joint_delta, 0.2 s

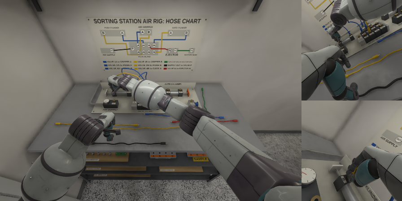R joints 65 2 -67 63 28 -33 21, 841 281 79, 36 22 -91, 65 64 41, 0, tips 23 54 152, 35 66 155, 8 62 153. L joints 8 34 -17 140 10 -93 40, 465 208 89, 6 0 -100, -99 -9 -5, 35, tips 23 -20 140, 23 -96 142, 9 -54 93. Torso joints 562. Base. Head 0 45. Camera 114 -1 665, 71 0 -71, 0 -100 0

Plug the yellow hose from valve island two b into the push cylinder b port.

R499495496484502504496500t500505498i498493498m500498499 L504500501498502500499501t500500500i500499500m500500500 T499 B500500500
